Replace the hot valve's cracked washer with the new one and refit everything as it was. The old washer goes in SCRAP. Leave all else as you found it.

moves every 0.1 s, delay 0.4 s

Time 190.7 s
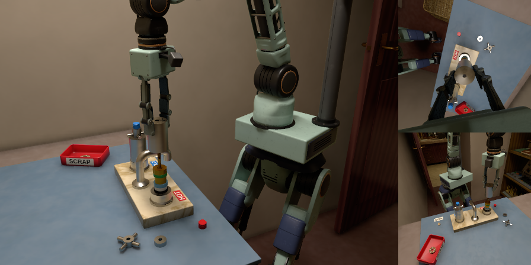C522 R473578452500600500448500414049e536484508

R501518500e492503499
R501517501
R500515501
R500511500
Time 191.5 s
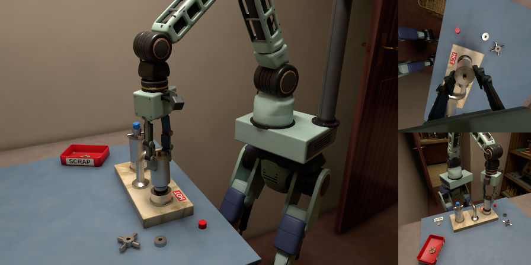C522 R473601452500600500448500414049e528488503

R500508500
R500515500
R500511500
R500503501
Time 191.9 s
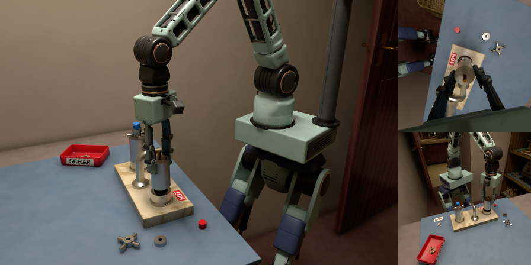C522 R473603452500600500448500414049e528488503

hold
hold
R500501500500500500511
hold
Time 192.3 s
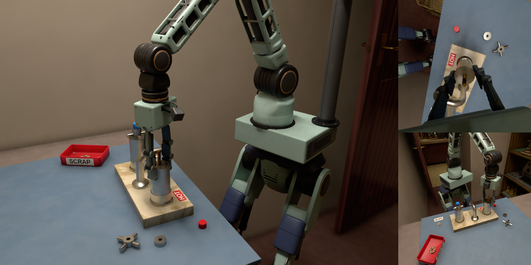C522 R472607452500600500448500414049e526489502

hold
hold
R500498500
R500487500
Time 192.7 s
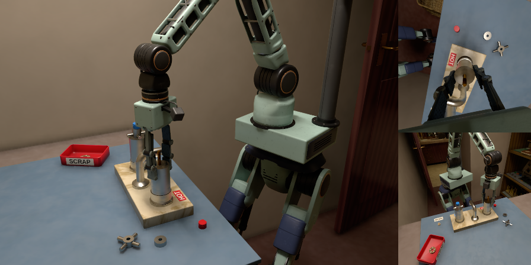C522 R472607452500600500448500414053e526489502

R500473499
R500462500500499500500
R499460497500497500491
R493471486500491500500
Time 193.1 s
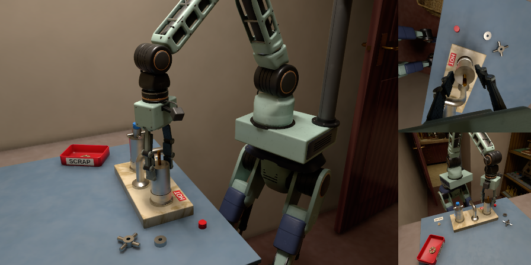C522 R472606452500600500448500414060e526489502

R487487474500485499500
R482503463501481499500
R480514458500481500500
R481523458500481500500
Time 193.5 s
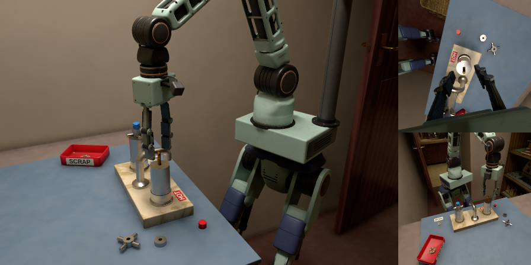C522 R472590451499600499452499413052e531486505

R481529462499481500500
R483535466499481500500
R486540471499481501500
R490545478499481501500
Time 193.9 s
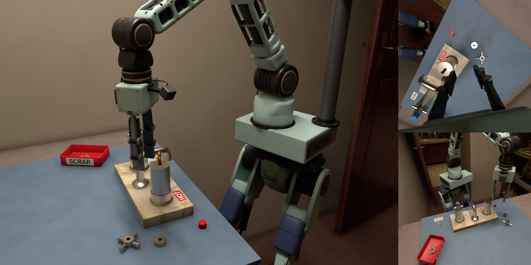C522 R466591437500600500474500403051e522493497

R493547484499481501500
R495541491499481500500
R498531496499482500500
R500517499499489501500
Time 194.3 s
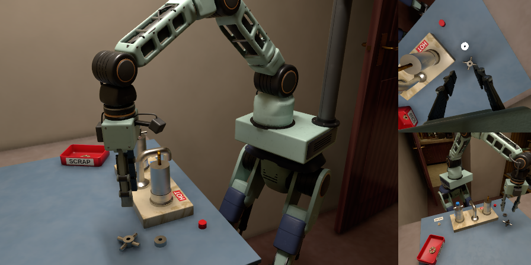C522 R458606422501600501502501400051e511506485

hold
R500500500
hold
R500502501
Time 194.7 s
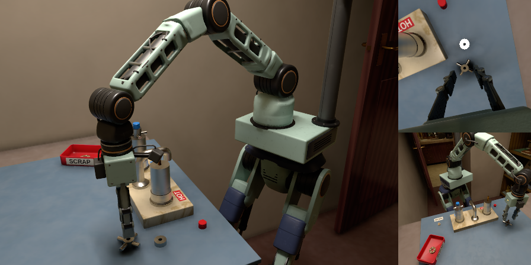C522 R456623417501600501531500405051e504517480

R500512500
R500522500e492511499
R500524500e492511499
R500519501e495508497
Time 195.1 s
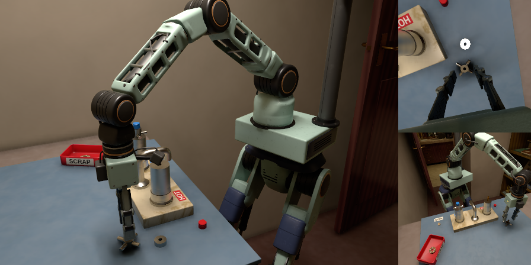C522 R456625417500600500534500406051e504517480

R500510500
hold
hold
R500499500500500500491
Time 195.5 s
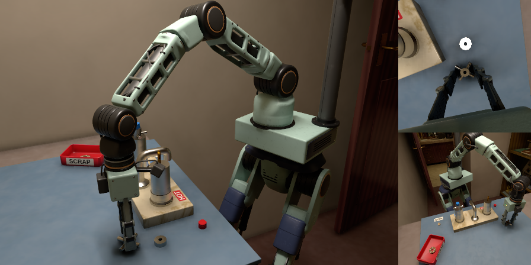C522 R456633417500600500534500406051e502520479

hold
hold
hold
R500500500500500500460
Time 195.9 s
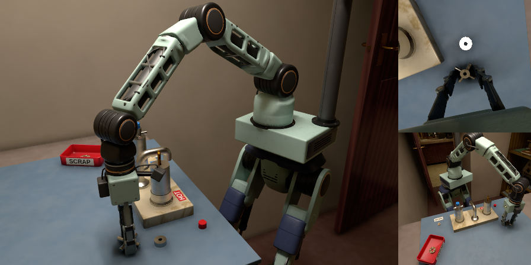C522 R456635417500600500534500406051e501521478

R500500500500500500460
R500500500500500500462
hold
hold
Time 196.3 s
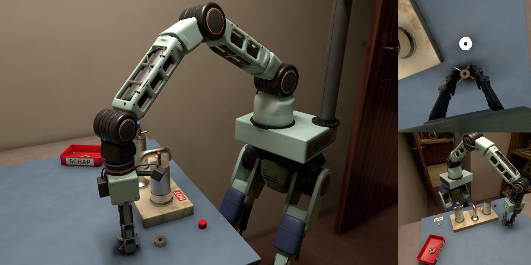C522 R456635417500600500534500406041e501521478

hold
hold
hold
R500486500500499500500
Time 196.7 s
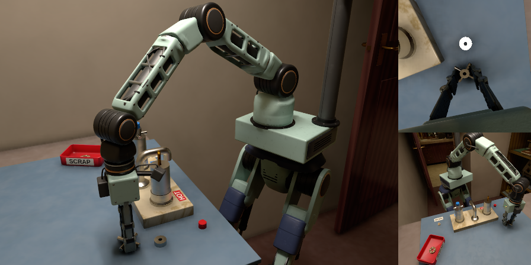C522 R456635417500600500534500406036e501521478

R500471500500497500500
R501457502500491500500
R502451504500485499500
R504448509500482499500
R507450515500481499500
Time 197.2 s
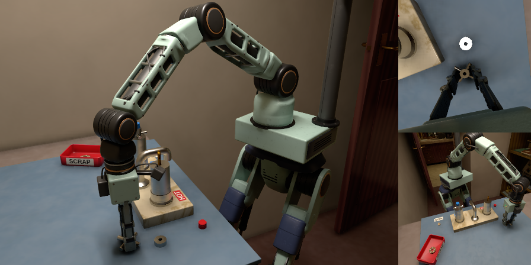C522 R456634417500600500534500406036e502520479

R510453521500481500500
R513458526500481500500
R516463532500481499500
R518468537501481499500
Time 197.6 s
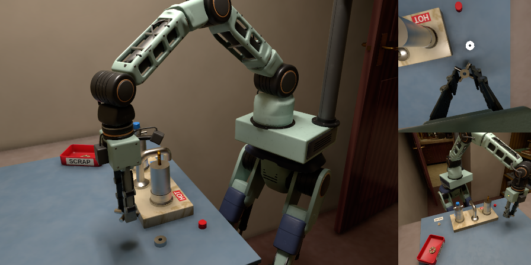C522 R457615418500600500549500413036e505511485

R519476542501481499500
R521484543500481499500
R518495537500482499500
R513504527501483499500
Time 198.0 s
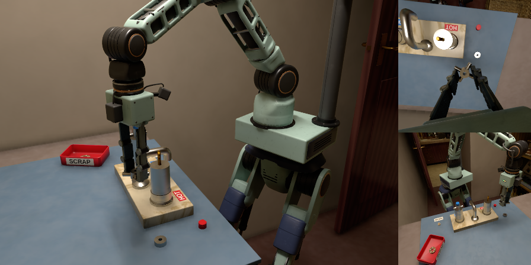C522 R463593430500600499575500433036e513497498

R506506514501489499500
hold
hold
hold
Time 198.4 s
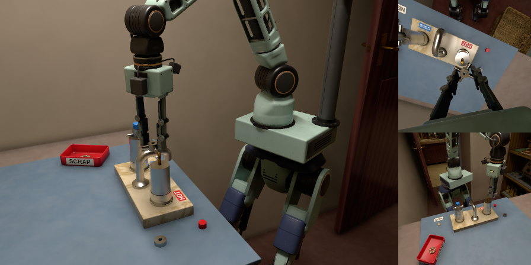C522 R471586448500600499590500457036e525487511

hold
R500504500
R500508500
R500510500
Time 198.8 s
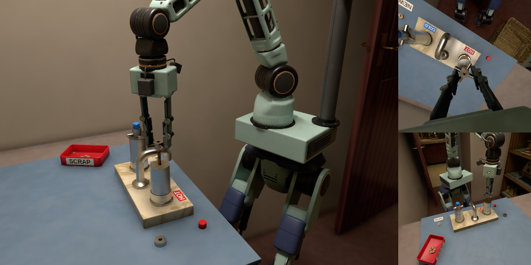C522 R472587452501600500594499466036e527486513

R500509500
hold
R500504500
hold
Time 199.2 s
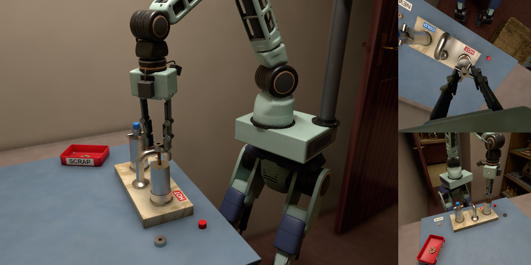C522 R472589452501600500594499466036e526486512

hold
R500515500
R500525500
R500526500
R501521500
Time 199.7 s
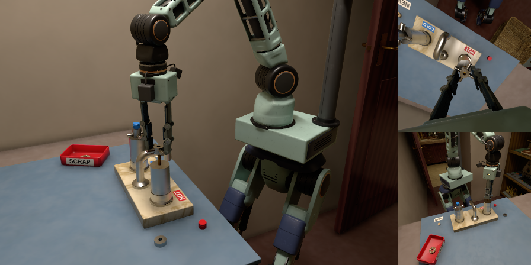C522 R472591452500600500594500466036e525487512

R501517500
R500515500
R500511500
hold
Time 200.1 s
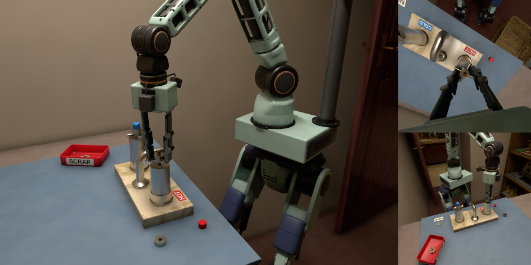C522 R472598452500600500594500466036e523488511

hold
R500511500500500500513
hold
hold
hold
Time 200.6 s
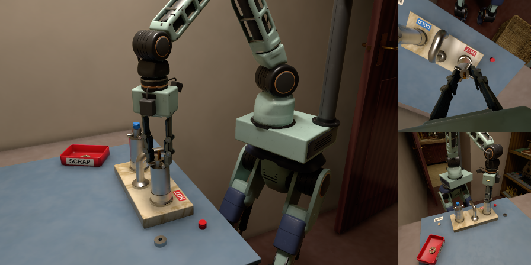C522 R472599452500600500594500466036e522488510

R501499500e498501503
R501485500
R500471497500498500494
R501466491500494500500
